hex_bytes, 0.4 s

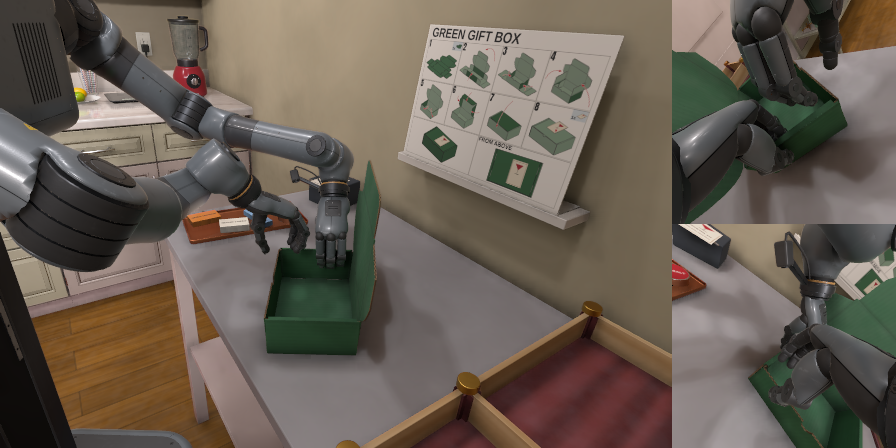R -99 427 754, 5 100 3, 91 -5 40, 40, tips 17 19 124, 26 75 124, 6 75 125, -15 75 121. L -2 476 783, 2 100 6, -2 -6 100, 4, tips 17 -38 123, 25 -59 124, 6 -59 123, -14 -60 120. Base. Camera 529, 2 45 89, 100 -4 0

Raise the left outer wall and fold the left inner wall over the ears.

8117FD86D800800800947800800800800800800800800800800800800800801805800800800FFF7FC84581B8007DE80E8008008008017F3809800800800
